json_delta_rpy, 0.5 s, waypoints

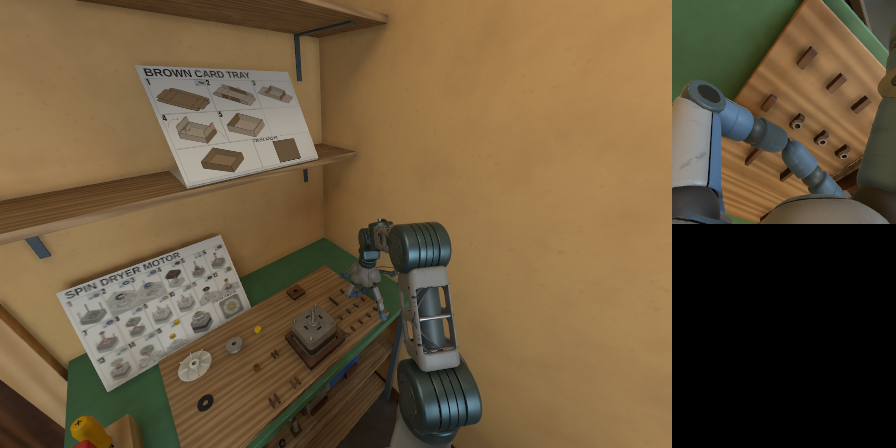R 574 -197 55, 4 7 -100, -24 97 6, 2, tips 0 -10 127, 114 0 146, 0 11 128, -116 0 145. Base. Camera 25 129 731, 80 -33 -50, -38 -92 0

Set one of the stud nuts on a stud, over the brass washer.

{"arm": {"position": {"x": -60.4, "y": 89.7, "z": 40.0}, "rotation": {"roll": -2.3, "pitch": 1.4, "yaw": -39.1}, "grip": 0.00, "thumb": {"thumb_x": 0.0, "thumb_y": 1.1, "thumb_z": 0.0}, "index": {"index_x": -6.9, "index_y": 0.0, "index_z": 5.4}, "middle": {"middle_x": 0.0, "middle_y": -3.0, "middle_z": -3.2}, "ring": {"ring_x": 5.7, "ring_y": 0.0, "ring_z": 3.6}}, "base": {"forward": 0.9, "left": 0.0, "turn_left": 0.0}}
